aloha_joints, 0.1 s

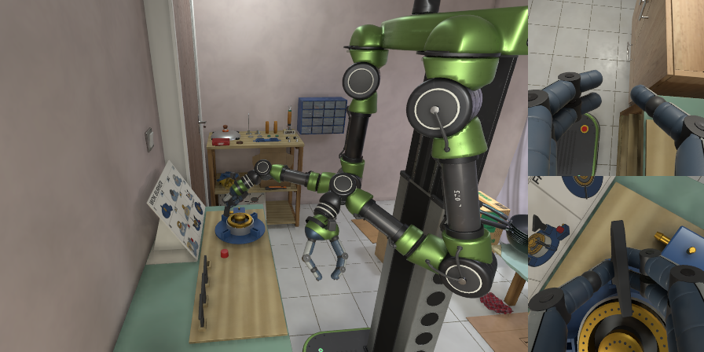R joints 26 -5 101 41 -50 90, 553 -400 108, 47 -33 -82, -75 -64 -17, 2, tips 0 -8 144, 12 11 146, -12 11 146. L joints -47 -25 137 124 99 15, 292 219 231, 0 67 -74, 100 0 0, 26, tips 0 22 145, 12 -21 146, -12 -21 146. Torso joints 717. Base. Camera 519 831 784, -9 -91 -40, -99 10 0
[-0.822, -0.441, 2.397, 2.162, 1.722, 0.260, 0.20, 0.000, 0.022, 0.145, 0.012, -0.021, 0.146, -0.012, -0.021, 0.146, 0.445, -0.093, 1.763, 0.716, -0.876, 1.577, 0.01, 0.000, -0.008, 0.144, 0.012, 0.011, 0.146, -0.012, 0.011, 0.146, 0.717, 0.000, 0.000, 0.000]

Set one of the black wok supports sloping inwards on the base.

[-0.822, -0.441, 2.397, 2.162, 1.723, 0.259, 0.21, 0.000, 0.023, 0.145, 0.012, -0.021, 0.146, -0.012, -0.021, 0.146, 0.348, -0.055, 1.755, 0.468, -0.905, 1.727, 0.00, 0.000, 0.014, 0.132, 0.012, -0.010, 0.135, -0.012, -0.009, 0.136, 0.717, 0.000, 0.000, 0.000]
